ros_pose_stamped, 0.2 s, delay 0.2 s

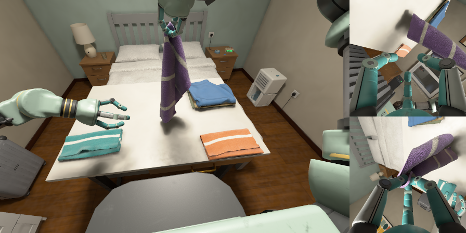R 608 -68 1303, 61 8 -79, -70 52 -49, 1, tips 0 -8 148, 3 8 146, -6 5 148. L 467 142 1055, 20 -80 -56, 95 1 31, 50, tips 0 33 146, 29 -17 146, -29 -16 146. Base. Head -8 48. Camera 104 -9 1433, 66 -9 -74, -14 -99 0
right_pose: {position: {x: 0.6081, y: -0.0681, z: 1.3032}, orientation: {x: -0.476, y: 0.818, z: -0.123, w: 0.299}}
right_gripper: {position: 0.0006}
right_thumb: {thumb_x: 0.0000, thumb_y: -0.0082, thumb_z: 0.1477}
right_index: {index_x: 0.0026, index_y: 0.0081, index_z: 0.1458}
right_middle: {middle_x: -0.0063, middle_y: 0.0052, middle_z: 0.1481}
left_pose: {position: {x: 0.4673, y: 0.1418, z: 1.0546}, orientation: {x: 0.670, y: 0.577, z: -0.212, w: 0.417}}
left_gripper: {position: 0.0499}
left_thumb: {thumb_x: 0.0000, thumb_y: 0.0327, thumb_z: 0.1462}
left_index: {index_x: 0.0286, index_y: -0.0167, index_z: 0.1463}
left_middle: {middle_x: -0.0285, middle_y: -0.0165, middle_z: 0.1463}
base: {forward: 0.0000, left: 0.0000, turn_left: 0.000}
head: {pan: -0.141, tilt: 0.836}

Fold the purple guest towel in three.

right_pose: {position: {x: 0.6029, y: -0.0674, z: 1.3198}, orientation: {x: -0.484, y: 0.811, z: -0.127, w: 0.303}}
right_gripper: {position: 0.0425}
right_thumb: {thumb_x: 0.0000, thumb_y: 0.0233, thumb_z: 0.1259}
right_index: {index_x: -0.0268, index_y: -0.0148, index_z: 0.1154}
right_middle: {middle_x: 0.0294, middle_y: -0.0168, middle_z: 0.1132}
left_pose: {position: {x: 0.4715, y: 0.1424, z: 1.0595}, orientation: {x: 0.673, y: 0.562, z: -0.212, w: 0.431}}
left_thumb: {thumb_x: 0.0000, thumb_y: 0.0328, thumb_z: 0.1461}
left_index: {index_x: 0.0287, index_y: -0.0168, index_z: 0.1463}
left_middle: {middle_x: -0.0286, middle_y: -0.0166, middle_z: 0.1462}
base: {forward: 0.0000, left: 0.0001, turn_left: 0.000}
head: {pan: -0.142, tilt: 0.836}
